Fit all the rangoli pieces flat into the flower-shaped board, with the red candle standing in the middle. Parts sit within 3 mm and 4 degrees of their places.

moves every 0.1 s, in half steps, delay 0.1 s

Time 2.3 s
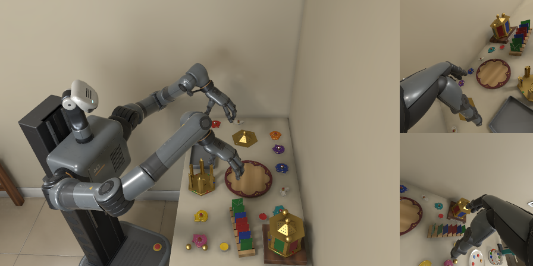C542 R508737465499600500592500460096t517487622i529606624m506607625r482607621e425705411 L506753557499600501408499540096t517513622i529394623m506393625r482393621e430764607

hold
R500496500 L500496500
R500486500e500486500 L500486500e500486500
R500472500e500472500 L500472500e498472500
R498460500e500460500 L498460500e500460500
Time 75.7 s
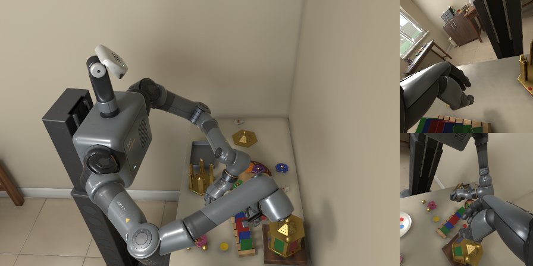C542 R526743414500600500469500595021t517528624i525566625m506565624r487540566e453706372 L493793463500600500586500552021t517472624i525435625m506434625r487460567e484750552

L435524401498514500500
L443540414498512500500
L462552445
L484554475498502500500
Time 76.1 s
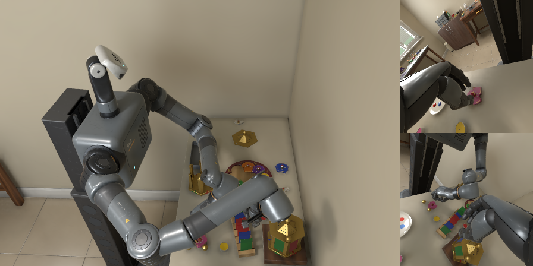C542 R526743413500600500469500595021t517528624i525566625m506565624r487540566e453706372 L479801442500600501590500543021t517472624i525435625m506434625r487460567e483753535

L497534493
L500512500
L500502502500500500500
L500500502
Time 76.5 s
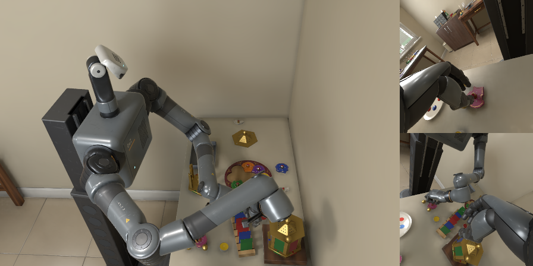C542 R526743414500600500469500595021t517528624i525566625m506565624r487540566e453706372 L479805441500600500590500543021t517472624i525435625m506434625r487460567e482754534

L500502500
L502516502
L504530503
L504532503
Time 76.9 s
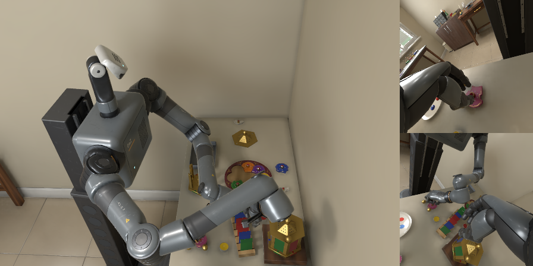C542 R526743414500600500469500595021t517528624i525566625m506565624r487540566e453706372 L479809442500600500590500543021t517472624i525435625m506434625r487460567e481755534

L502526500t500498500i500502500m500502500
L498518500t500495499i500503499m500502499
L498510500t500499500i500501500m500502500
L500506502
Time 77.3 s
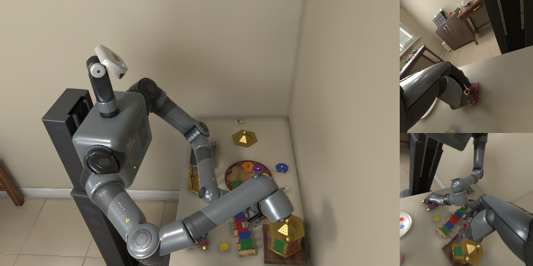C542 R526743414500600500469500595021t517528624i525566625m506565624r487540566e453706372 L479813441500600500590500543016t517469623i525437624m506436624r487460567e480755533

hold
Lt500499500i500503500m500502500
Lt500497500i500505500m500505500
Li499506500
Lt500496500i499506500m500505500
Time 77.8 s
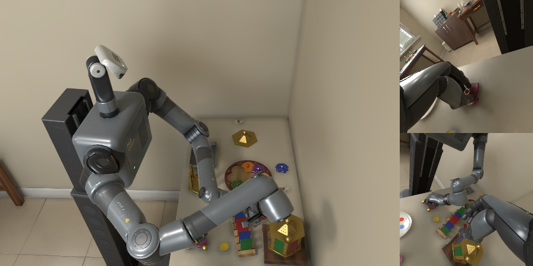C542 R526743414500600500469500595021t517528624i525566625m506565624r487540566e453706372 L479812441500600500590500543012t517468623i525440625m506440625r487460567e480755533

Lt500496500i499506500m500500499
Lt500496500i500501499
Lt501495498i500504498m500504498
Lt502484494i499510496m500509497r500500497
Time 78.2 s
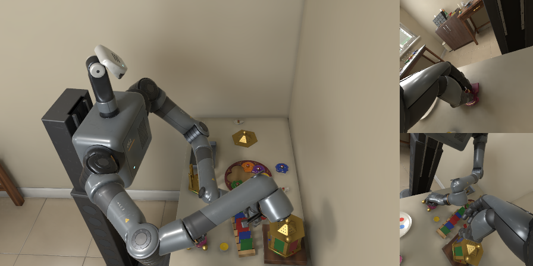C542 R526743414500600500469500595021t517528624i525566625m506565624r487540566e453706372 L479812442500600500590500543009t517466623i525442625m506440624r487460567e480755533

Lt503476490i499515494m500514494
Lt503475489i499515494m500514494r500500497
Lr500500497
Li499513495r500500497
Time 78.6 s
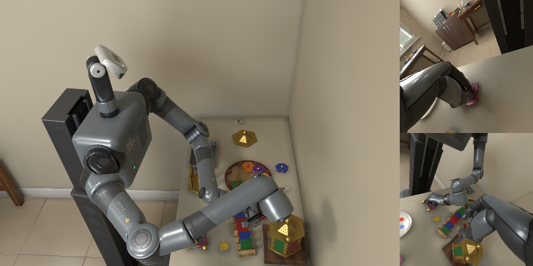C542 R526743414500600500469500595021t517528624i525566625m506565624r487540566e453706372 L479813442500600500590500543004t517464623i524445624m506442624r487460563e480755533

Lr500500497
hold
Lr500499497
hold
L497502504
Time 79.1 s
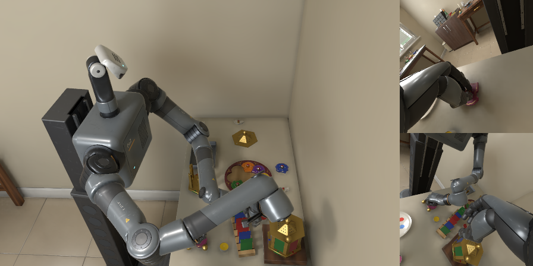C542 R526743414500600500469500595021t517528624i525566625m506565624r487540566e453706372 L479813442500600500590500543004t517464623i524445624m506442624r487459559e480755534

L497496506r500499498
L497470506500498500500
L503440505498494500500t502479492i499511496m500513494r500499499
L522416514498476500500t502484494i499509497m500510495
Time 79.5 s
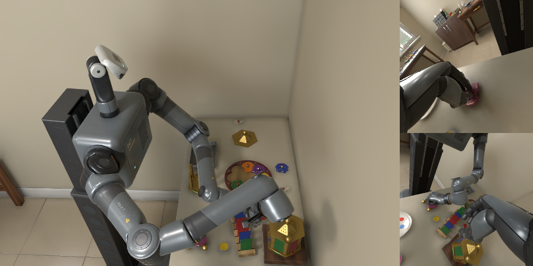C542 R526743413500600500469500595021t517528624i525566625m506565624r487540566e453706372 L479806442500600499590500545004t517464622i524444624m506442624r487458556e481755536

L543408523498456500500t502483493i499509496m500511494r500499500
L556422531498442500500t502481493i499510496
L561444536500432500500t503478491i499511495m500512494
L561460540500428500500t503475490i499512495m500514494
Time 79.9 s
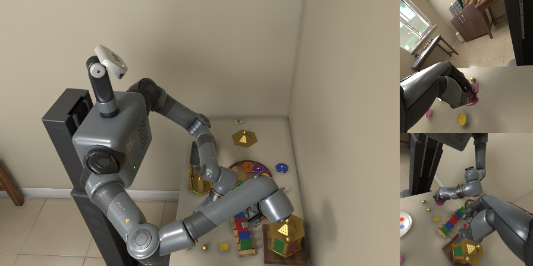C542 R526743414500600500469500595021t517528624i525566625m506565624r487540566e453706372 L490790448501600498564501577005t517465623i524445624m506442624r486457556e481754550

L556470543498428500500
L552478545498428498500m500514493
L548484544500428498500
L545488546500430498500
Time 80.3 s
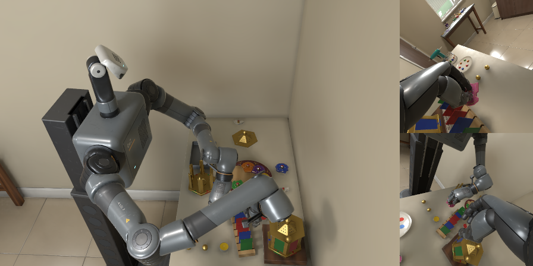C542 R526743414500600500469500595021t517528624i525566625m506565624r487540566e453706372 L501784458503600498515501599004t517464623i524445624m506442624r486457556e473756563

L543490547500428498500
L539494549500428498500
L535496550502428498500
L530498553502428498500
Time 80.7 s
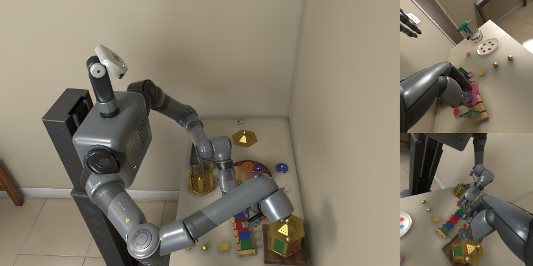C542 R526743414500600500469500595021t517528624i525566625m506565624r487540566e453706372 L510782468505600500462502592004t517464623i524445624m506442624r486457556e463760569

L528498553502430498500
L526500555502430498500
L524502556505428497500
L519504558504428499500
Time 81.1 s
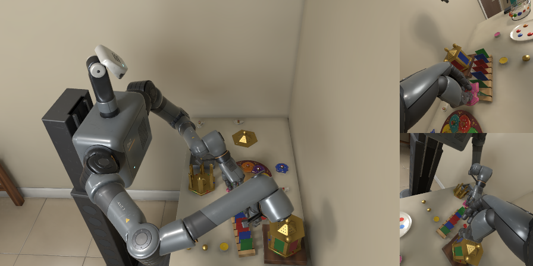C542 R526743414500600500469500595021t517528624i525566625m506565624r487540566e453706372 L516782479505600502424502565004t517464623i524445624m506442624r486457556e454765568

L515506559504428499500
L513510561504428499500
L510512564504426499500
L508514564504428501500
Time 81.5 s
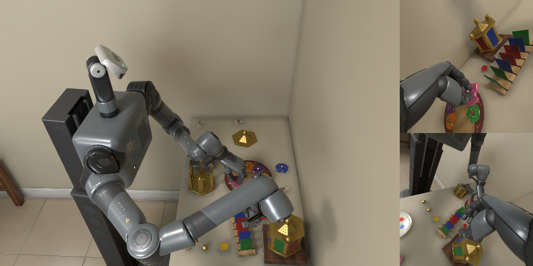C542 R526743414500600500469500595021t517528624i525566625m506565624r487540566e453706372 L519783492504600506401503516004t517464623i524445624m506442624r486457556e448769564

L504520565504428501500
L499526569504428501500
L497534570504428501500
L493552568504432503500
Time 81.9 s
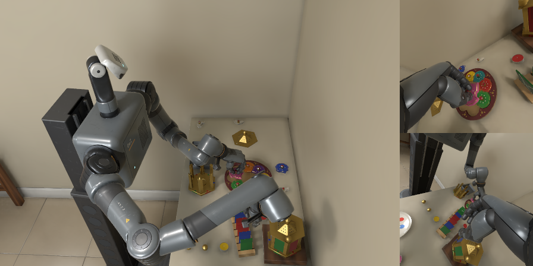C542 R526743414500600500469500595021t517528624i525566625m506565624r487540566e453706372 L520788509500600508410503456004t517464623i524445624m506442624r486457556e442772558

L492570562504440503500e474508484
L494574540502460502500e479506495
L495564517502482500500i499511496m500515492
L497538506
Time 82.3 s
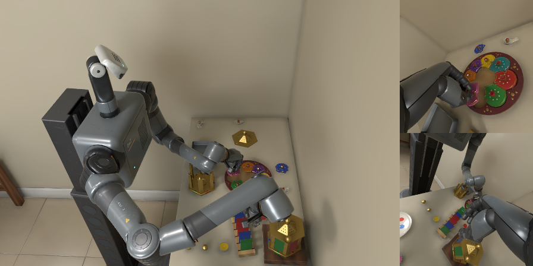C542 R526743414500600500469500595021t517528624i525566625m506565624r487540566e453706372 L519803518496600509428503431004t517464623i524445624m506442624r486457556e437774556

L500512500500500500500
L500500500
hold
L500500500
L500506500502500498500
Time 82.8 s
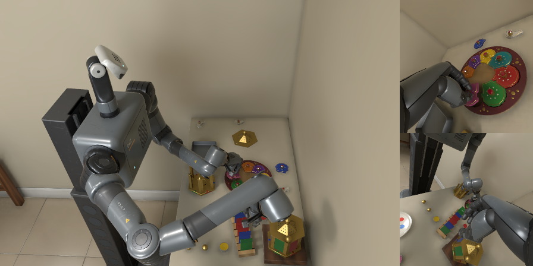C542 R526743414500600500469500595021t517528624i525566625m506565624r487540566e453706372 L519804518496600509428503431004t517464623i524445625m506442624r486457556e436774556

L500512500505500495500
L500514500505500497500
L500512500
L502510500
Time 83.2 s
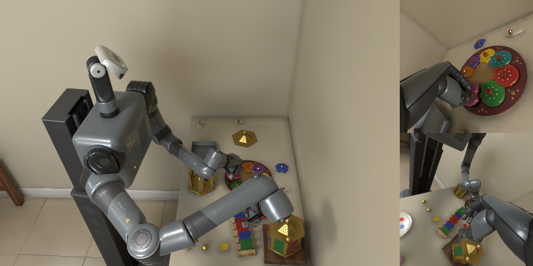C542 R526743414500600500469500595021t517528624i525566625m506565624r487540566e453706372 L519807518498599511428506431004t517464623i524445625m506442624r486457556e436774556

L500508500
L500506498
L500504498
L500502498
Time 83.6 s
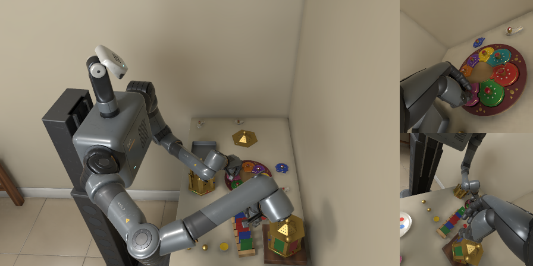C542 R526743414500600500469500595021t517528624i525566625m506565624r487540566e453706372 L520808518498599511428506431004t517464623i524445625m506442624r486457556e436774556

L500502498
L500502498497500495500
L500504502491500493500
L495504503489500492500
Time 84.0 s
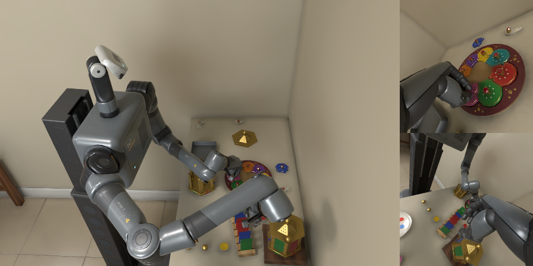C542 R526743413500600500469500595021t517528624i525566625m506565624r487540566e453706372 L520809517500600508428506431004t517464623i524445625m506442624r486457556e435774557

L495504503491500493500
L498502502495500495500t502476490m500516491
hold
hold
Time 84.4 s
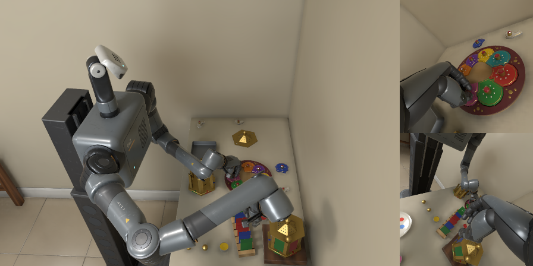C542 R526743414500600500469500595021t517528624i525566625m506565624r487540566e453706372 L519810518504600504428505430004t517464623i524445625m506442624r486457556e432774558

L500502502
L498504502t502482493i499508496m500512493
L498504502t501494498i500503499m500504498
Lt500501500i500499500m500499500
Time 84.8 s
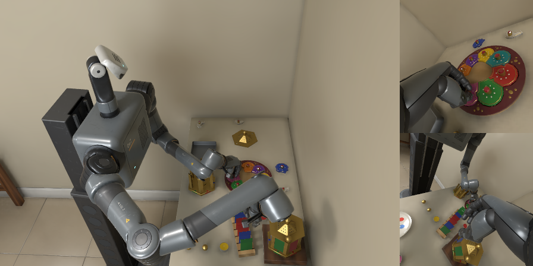C542 R526743414500600500469500595021t517528624i525566625m506565624r487540566e453706372 L519810518504600504428505430006t517465623i524444625m506441624r486457556e431774558

Lt500502500i500499500m500499500
Lt500502500i500499500m500499500
Lt500503500i500498500m500498500
Lt500506501i501493500m500495500r500501502
Lt500507501i501491500m500495500r500501505
